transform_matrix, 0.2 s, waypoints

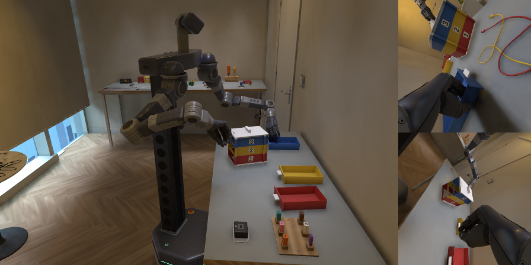R 359 -307 1093, 42 13 -90, -4 99 13, 0, tips 15 42 124, 21 51 126, 5 50 125, -12 51 122, -28 53 109. L 481 357 873, 42 -14 -90, 5 99 -13, 11, tips 15 -33 125, 21 -59 126, 4 -59 126, -13 -60 122, -28 -63 109. Base. Camera 724 -1329 1570, -39 84 -36, 91 41 -4
right matrix: -0.908 -0.045 0.416 0.359 0.013 0.991 0.134 -0.307 -0.419 0.127 -0.899 1.093; gripper: 0.000; thumb: 0.015 0.042 0.124; index: 0.021 0.051 0.126; middle: 0.005 0.050 0.125; ring: -0.012 0.051 0.122; little: -0.028 0.053 0.109
left matrix: -0.906 0.047 0.421 0.481 -0.014 0.990 -0.141 0.357 -0.424 -0.133 -0.896 0.873; gripper: 0.011; thumb: 0.015 -0.033 0.125; index: 0.021 -0.059 0.126; middle: 0.004 -0.059 0.126; ring: -0.013 -0.060 0.122; little: -0.028 -0.063 0.109
base: 0.000 0.000 0.000

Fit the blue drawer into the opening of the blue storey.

right matrix: -0.908 -0.045 0.417 0.359 0.013 0.991 0.134 -0.308 -0.419 0.127 -0.899 1.093; thumb: 0.016 0.044 0.123; index: 0.021 0.048 0.125; middle: 0.005 0.049 0.125; little: -0.028 0.054 0.109
left matrix: -0.905 0.048 0.422 0.481 -0.013 0.990 -0.139 0.357 -0.424 -0.131 -0.896 0.868; gripper: 0.001; thumb: 0.015 -0.038 0.124; index: 0.021 -0.052 0.125; middle: 0.004 -0.053 0.125; ring: -0.013 -0.054 0.122; little: -0.028 -0.057 0.109
